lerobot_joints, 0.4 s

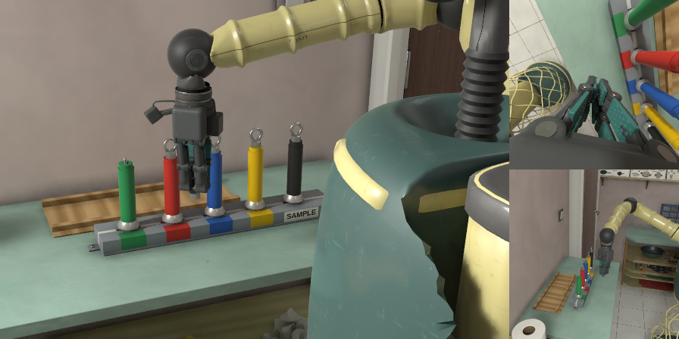R joints 114 18 75 104 111 78 27, 643 113 172, -1 0 -100, 81 -59 0, 5. Torso joints 553. Base. Camera -542 507 709, 85 -37 -38, -39 -92 2
{"j1.pos": 113.6, "j2.pos": 17.9, "j3.pos": 74.6, "j4.pos": 104.3, "j5.pos": 110.6, "j6.pos": 77.6, "j7.pos": 27.3, "grip.pos": 5, "t1.pos": 552.7, "forward.pos": 0.0, "left.pos": 0.0, "turn_left.pos": 0.0}

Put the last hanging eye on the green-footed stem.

{"j1.pos": 110.4, "j2.pos": 10.9, "j3.pos": 79.6, "j4.pos": 88.4, "j5.pos": 110.0, "j6.pos": 84.8, "j7.pos": -16.1, "grip.pos": 0, "t1.pos": 552.8, "forward.pos": 0.0, "left.pos": 0.0, "turn_left.pos": 0.0}
